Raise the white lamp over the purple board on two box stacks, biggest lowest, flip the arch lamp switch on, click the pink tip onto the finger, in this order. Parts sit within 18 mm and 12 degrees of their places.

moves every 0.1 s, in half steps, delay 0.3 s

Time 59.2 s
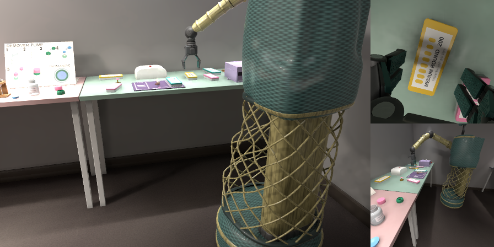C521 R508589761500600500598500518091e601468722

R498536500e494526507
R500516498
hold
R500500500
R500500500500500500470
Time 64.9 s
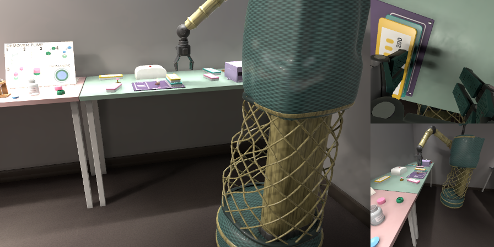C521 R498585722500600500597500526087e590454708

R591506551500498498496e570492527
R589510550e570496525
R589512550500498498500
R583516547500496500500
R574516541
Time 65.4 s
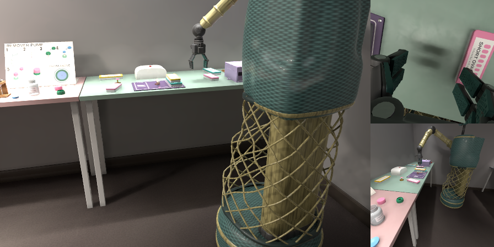C521 R522585737500600500596500529084e610450716

R553514529e539508516
R531508518
R513504507
R502500500500498498500
hold
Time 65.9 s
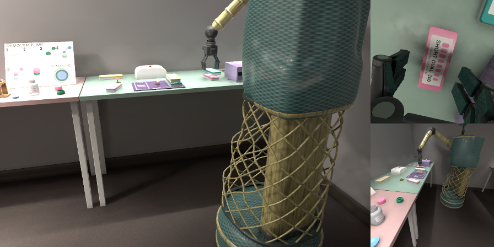C521 R541589748499600500595501530083e626450722

hold
R500512500500498500500
R500528500500494500500
R500552502500492500500
R500566502500494500500e481544518
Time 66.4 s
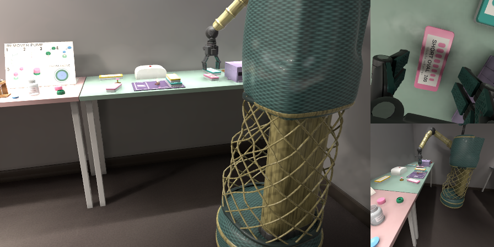C521 R542589748500600500595500531083e627451722

R500556500500496500500
R500536500500498500500
R500516500
hold
hold
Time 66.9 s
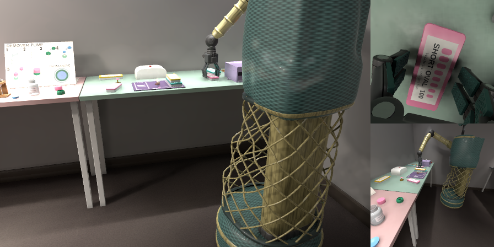C521 R542603749500600500593500536084e623459726

R500498498500500500470
hold
hold
hold
hold
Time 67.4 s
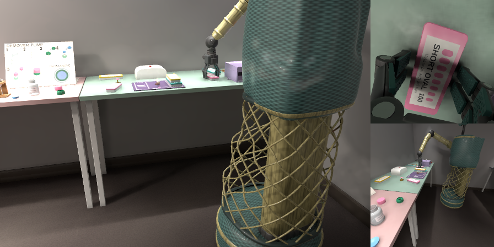C521 R542604749500600500593500536070e622460726

R500490500
R500478500
R498458500
R498446500e520474493
R500454500
R502472500
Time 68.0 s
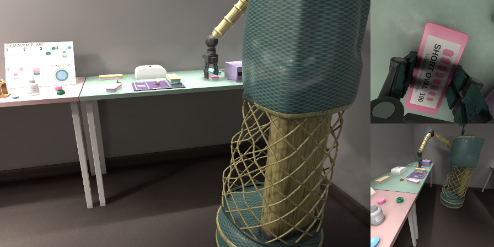C521 R542602749500600500593500536057e623459725

R498486500
hold
hold
hold
R491496494
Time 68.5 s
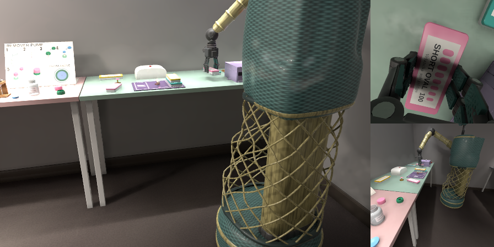C521 R542592749500600500593500536057e627454724

R477492486500502500500
R453484474500504500500
R433478461500504500500e453492482
R423478454500504500500e443494480
R415482451500504500500e436496476
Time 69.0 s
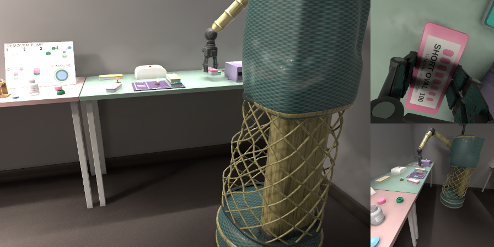C521 R540591747500600500593500536057e625453723

R412484448500506500500e432500473
R412488448500506500500e432504473
R412492448500504502500e430508473
R412496448500504502500e431510471
R412498448500506500500e429514468
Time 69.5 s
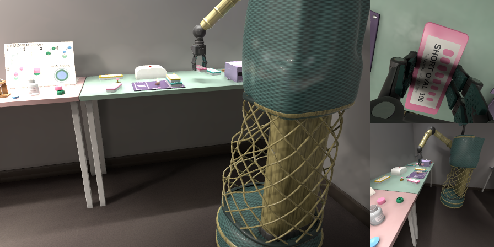C521 R521587736501600500595500532057e609452716

R410498447502506500500e429516468
R410498447501504502500
R416502449500504502500
R432514459500504502500
R451526472
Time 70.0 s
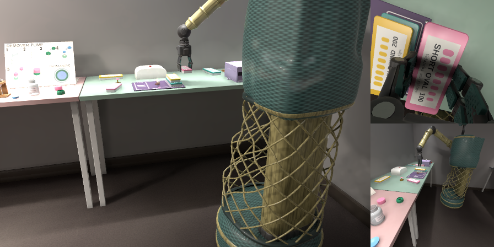C521 R494585720501600500596499527057e589455708

R475530486e475526494
R493526496e489522503
R502512500500502500500
R502506500
R500506500500500500500
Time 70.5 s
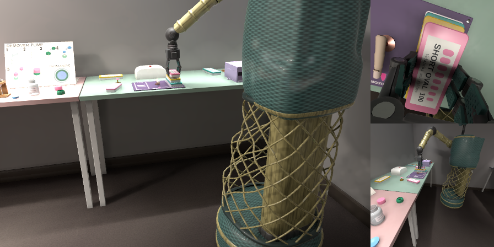C521 R478590710500600500597500524057e575462701

hold
R502506500500500500522
hold
hold
hold
hold
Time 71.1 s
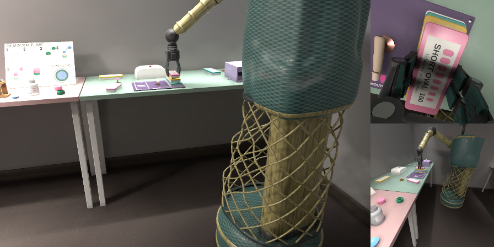C521 R478591710500600500597500524057e574463701

hold
hold
R500486500
R503470503
R516454520
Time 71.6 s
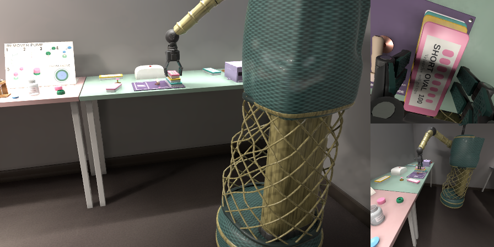C521 R478592710500600500597500524079e574463701

R531450541500498500505e545474519
R548462565e558482533
R563478581500496500500e562490540
R568486585e564496542
R566488584500496500506e562500540
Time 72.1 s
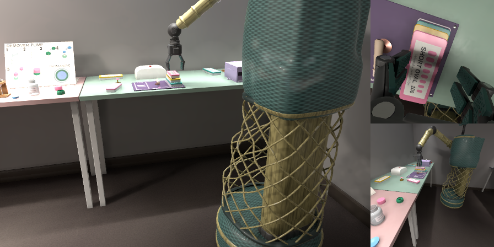C521 R483582717500600500597500524083e580457703

R565490586500496498500e561504537
R567492586500496498500
R567496586
R567498586500498500500
R565500586500496500500e558516533
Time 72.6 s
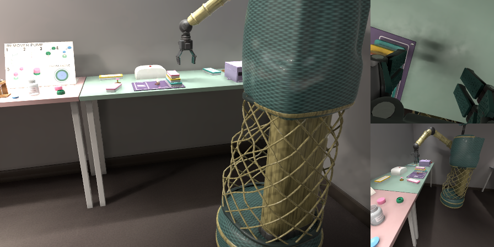C521 R501578740500600500596500528090e598456714

R565502586e556522532
R567506586500496498500e551524529
R566510584500496498509e547524526
R564514584502496500500e543526525
R566520584502496500500e541530525
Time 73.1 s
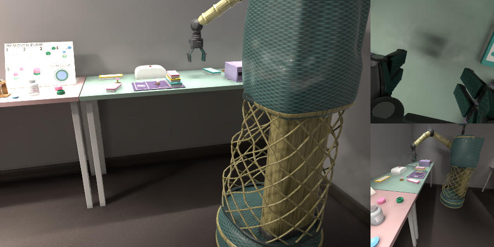C521 R519578765500600499595500531090e614460723

R566526584e537538526
R562528583500498500500e533542525
R560532576500496498500e530544522
R553528569502496499500
R539522551
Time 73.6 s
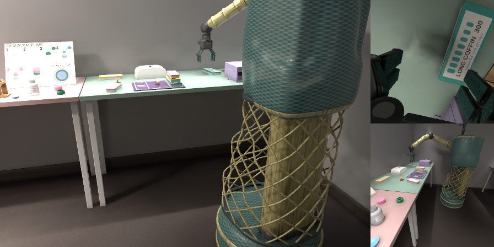C521 R537583788500600499594500534099e626469730

R523512530
R509504513
hold
hold
R500500500
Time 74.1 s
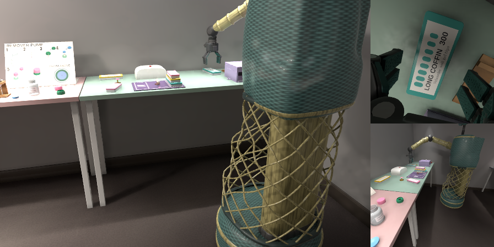C521 R548590803500600500593500536099e631478735

R500502500
R499512498
R497528497
R495550497
R495566495e492540508
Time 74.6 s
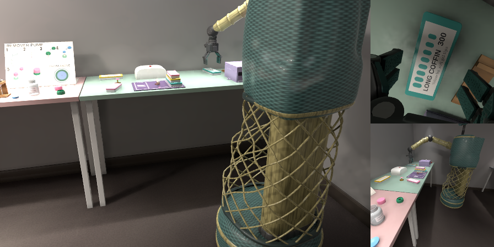C521 R548590803500600500593500536099e631478735

R497558495
R500536500
R500514500
hold
hold
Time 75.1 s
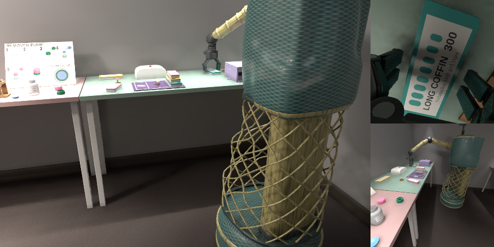C521 R547604802500600500593500536099e629486737

R500500500500500500470
hold
hold
hold
R500498500
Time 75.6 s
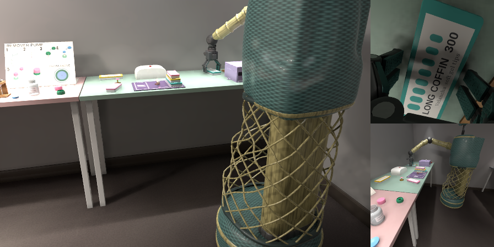C521 R548605802500600500593500536093e628487737

R500488500
R498476500
R499454498
R500434498
R500418500e516458492
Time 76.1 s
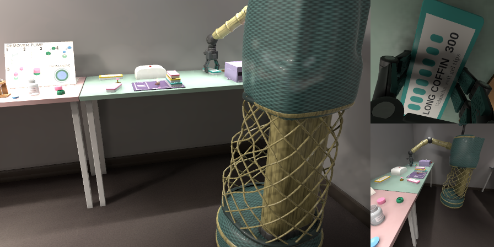C521 R548603802500600500593500536073e628487737

R500412500
R500418500
R500428500
R500450500
R500470500
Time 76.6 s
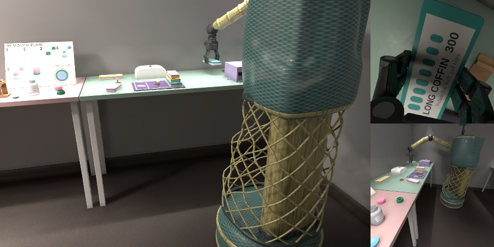C521 R547584802500600500593500536073e632476734

R500486502
hold
hold
hold
B500500501
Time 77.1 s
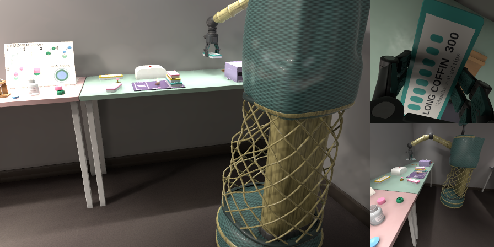C521 R548574802500600500593500536073e633469732

B500500506
B500500515
B500500525
R495500497 B500500535
B500500545
R497498497 B500500554
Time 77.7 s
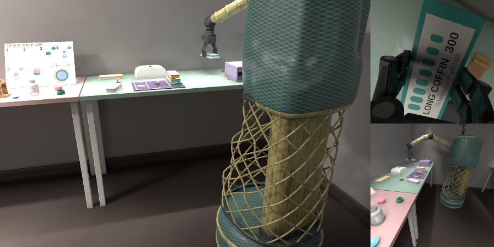C521 R541574800500600500592500539073e630469733

R496498499 B500500561
B500500567
R499498498 B500500572
R499498498 B500500576
R499498498 B500500578
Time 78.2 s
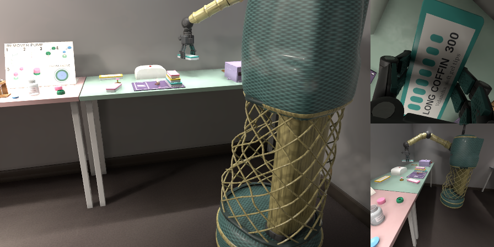C521 R497574782500600500583500556073e600469733

B500500578
B500500578
R500498498500498502500 B500500576
Re504504507 B500500572
B500500567
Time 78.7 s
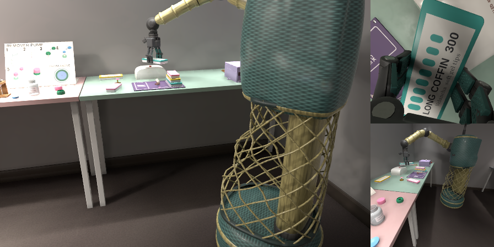C521 R440574740500600500563500578073e554470723

R502498500 B500500561
R502498500 B500500553
B500500544
R501496502 B500500535
B500500526
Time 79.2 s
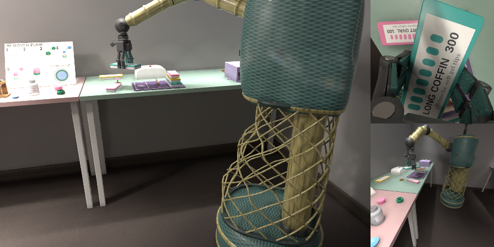C521 R403574690500600500540500592073e516470704

R501498502500502500500 B500500515
R503500505 B501500504
B508500494
B518500484
B529499475
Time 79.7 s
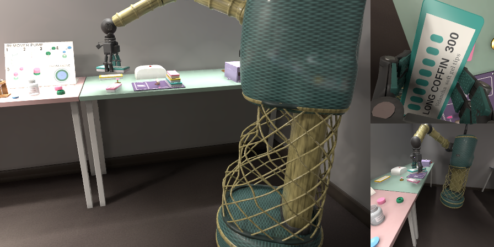C521 R392574669500600500531500595073e501470691

R498504501 B539499467
R501500504 B546498461
B551498456
B555498455
B556498454
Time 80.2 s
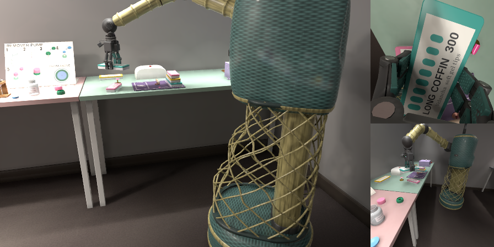C521 R388574692500600500539500592073e498470703

B554498454
B550498458
B544498463
B535499471
B524499481
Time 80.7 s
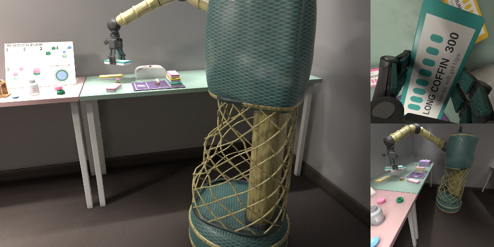C521 R384574739500600500555500584073e495470730

R499494494 B513499489
R500494492
hold
R500498498
hold
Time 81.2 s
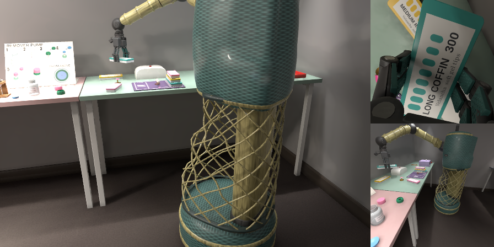C521 R385574761500600500561500579073e495470745

hold
hold
hold
hold
hold
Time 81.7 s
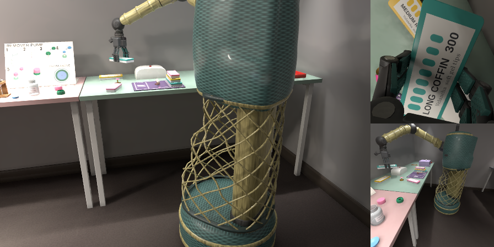C521 R385574761500600500561500579073e495470745

R507502487
R517506473
R532512452500504500500
R545518433500510500500
R552522420500518500500e520458493
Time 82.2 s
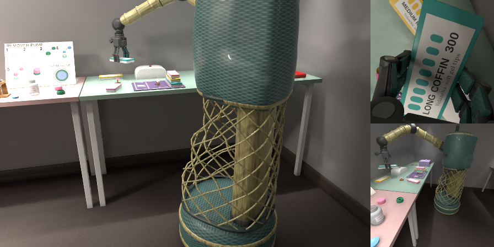C521 R386575759500600500561500579073e495469745

R556524415498526500500e515458487
R556526413498530500500e507456479
R556526413499530498500e501456471
R556528413499530498500e496460466
R556528413498528500500e491460461
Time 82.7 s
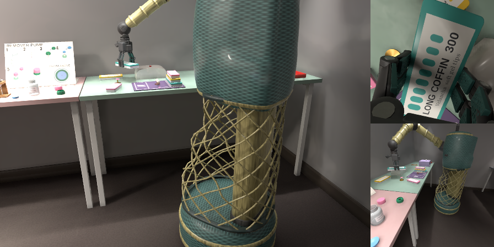C521 R399581739499600500573500568073e500458743

R556530415498528500500e484460455
R556532415498530500500e477464449
R556536415500530498500e473470444
R553536418500528498500e466474436
R543542432498522500500e463486442
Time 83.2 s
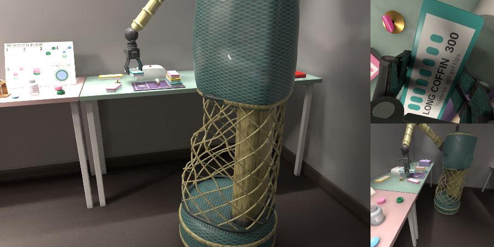C521 R414588718500600500588500547073e498446732

R532546452498516500500e461502456
R518542476e469514476
R504530493500502500500e480516491
R500514498e492510500
hold
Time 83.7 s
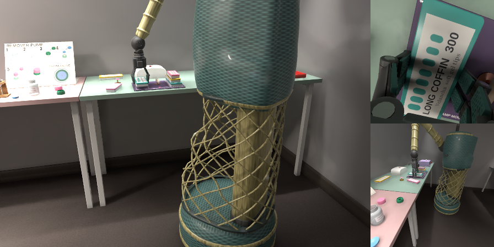C521 R427601698500600500597500525073e488441716

R500504500
hold
R500504500500500500522
hold
hold
hold
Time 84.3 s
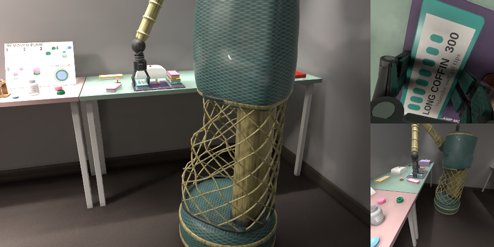C521 R427604698501600500597499524073e486443715

hold
hold
hold
R500486500
R498472501
R489456510500494500500
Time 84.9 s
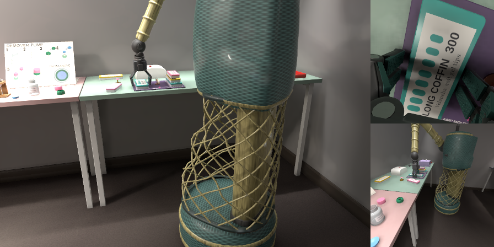C521 R427604698501600500597499524096e485443715

R481450520500488500500
R465460533500478500500e534506547
R455476542500468500500
R451486550500464500500
R451486548500464500500
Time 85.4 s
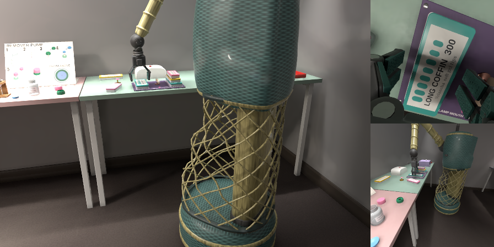C521 R425596700500600500596500529096e491440718

R452486546500464500500
R451488548500464500500e507542541
R451492550501464502500e505544538
R451496548501466502500e498544533
R451496548500466500500
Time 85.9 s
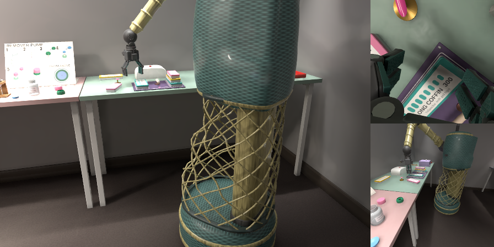C521 R412590712501600500581499558096e495449731

R449498547500464500500
R449500547502464500500
R451500548502464500500
R451500548500464502500e490548516
R451500548500466502500e488552516
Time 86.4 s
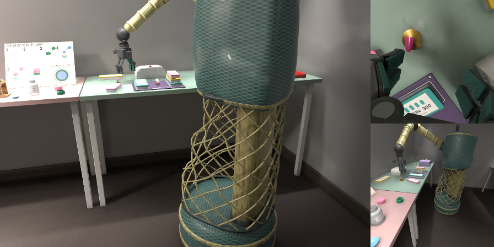C521 R398589726501600500557500582096e494461740

R451500548502466500500e484550508
R449500547502464500500
R449500547502464500500
R449500547501464502500
R451502548500464502500
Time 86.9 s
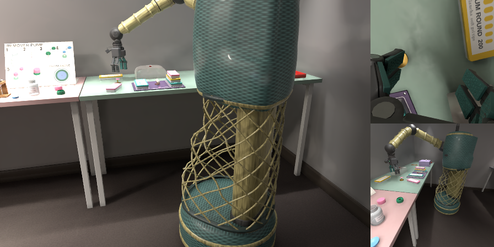C521 R384589740501600500526500597096e490475743

R452500546500466500500
R452500544502468500500
R456498539501470502496e471552485
R471500528502478500500
R483500519502488500500
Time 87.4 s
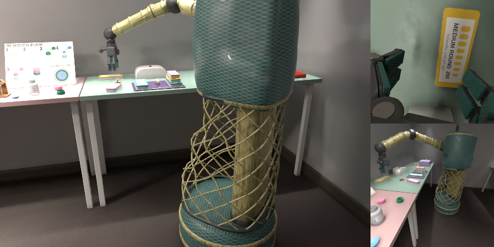C521 R371589753501600499491501600096e482489741

hold
R496498499502498500500
hold
hold
hold
